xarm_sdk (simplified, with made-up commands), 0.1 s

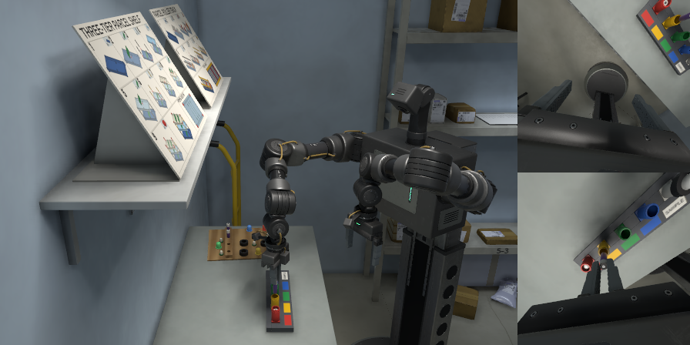R 566 -75 141, 0 0 -100, -86 -50 0, 13. L 368 118 286, 0 0 -100, 0 -100 0, 110. Base. Camera 1267 1041 1060, -46 -80 -37, -87 50 -1
right.set_servo_cartesian([565.9, -75.4, 141.0, 179.9, 0.0, -59.8])
right.set_gripper_position(101)
left.set_servo_cartesian([368.3, 117.7, 286.0, 180.0, 0.0, 0.1])
left.set_gripper_position(850)
base.move(0.0, 0.0, 0.0)

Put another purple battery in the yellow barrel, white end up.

right.set_servo_cartesian([566.3, -75.3, 99.6, 179.9, 0.0, -59.8])
right.set_gripper_position(78)
left.set_servo_cartesian([368.6, 117.3, 285.9, 180.0, 0.0, 0.1])
